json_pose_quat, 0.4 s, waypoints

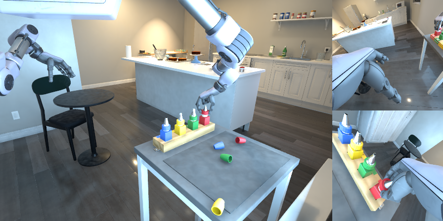R 329 -530 966, -2 0 -100, 57 82 -1, 31, tips 15 23 124, 22 69 125, 5 70 125, -12 43 56, -28 40 51. L 460 194 1146, -18 -27 -95, -77 64 -3, 96, tips 15 12 123, 26 -105 124, 5 -106 125, -16 -106 122, -40 -102 103. Base. Camera -581 -148 1347, 92 -17 -37, -18 -98 1
{"right": {"position": [0.329, -0.530, 0.966], "rotation": [0.012, -0.299, -0.954, 0.002], "gripper": 0.031, "thumb": [0.015, 0.023, 0.124], "index": [0.022, 0.069, 0.125], "middle": [0.005, 0.070, 0.125], "ring": [-0.012, 0.043, 0.056], "little": [-0.028, 0.040, 0.051]}, "left": {"position": [0.460, 0.194, 1.146], "rotation": [0.139, 0.415, -0.895, 0.084], "gripper": 0.096, "thumb": [0.015, 0.012, 0.123], "index": [0.026, -0.105, 0.124], "middle": [0.005, -0.106, 0.125], "ring": [-0.016, -0.106, 0.122], "little": [-0.040, -0.102, 0.103]}, "base": [0.000, 0.000, 0.000]}

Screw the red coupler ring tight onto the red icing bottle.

{"right": {"position": [0.328, -0.531, 0.964], "rotation": [0.011, -0.586, -0.810, -0.001], "gripper": 0.016, "thumb": [0.017, 0.044, 0.119], "index": [0.021, 0.059, 0.123], "middle": [0.005, 0.059, 0.121], "little": [-0.027, 0.040, 0.051]}}
